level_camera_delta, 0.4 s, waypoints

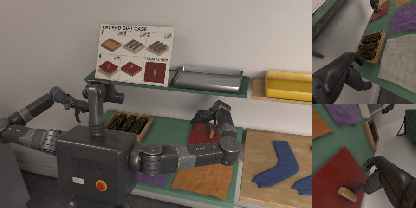R 210 966 1386, 11 89 45, -97 -1 26, 47, tips 15 16 124, 24 77 125, 6 77 126, -10 40 66, -21 39 60. L -434 895 1408, 3 100 8, -89 7 -45, 62, tips 15 -8 125, 24 -84 126, 6 -85 126, -10 -41 66, -21 -39 60. Base. Camera 1788, -2 50 86, 100 5 0

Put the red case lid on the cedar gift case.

R560511491500500500501t500500500i500500500m500499500r500500500l501500500 L500500500500500500501t500500500i500500500m500500500l500500500 B500500500
